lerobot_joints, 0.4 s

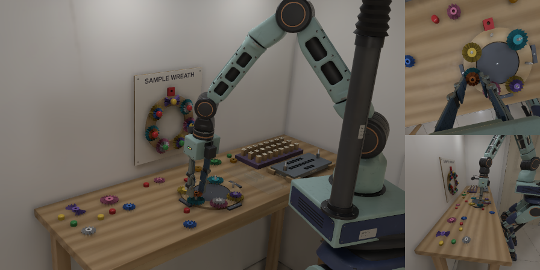R joints -44 33 8 114 -14 29 41, 337 352 836, 9 4 -100, 36 -93 0, 37. Torso joints 328. Base. Camera -856 788 1490, 88 -33 -35, -33 -94 5
{"j1.pos": -43.7, "j2.pos": 32.8, "j3.pos": 8.2, "j4.pos": 114.1, "j5.pos": -14.2, "j6.pos": 29.5, "j7.pos": 41.5, "grip.pos": 27, "t1.pos": 328.4, "forward.pos": 0.0, "left.pos": 0.0, "turn_left.pos": 0.0}

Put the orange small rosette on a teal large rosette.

{"j1.pos": -44.2, "j2.pos": 34.6, "j3.pos": 7.5, "j4.pos": 114.2, "j5.pos": -14.8, "j6.pos": 27.3, "j7.pos": 42.0, "grip.pos": 23, "t1.pos": 328.5, "forward.pos": 0.0, "left.pos": 0.0, "turn_left.pos": 0.0}
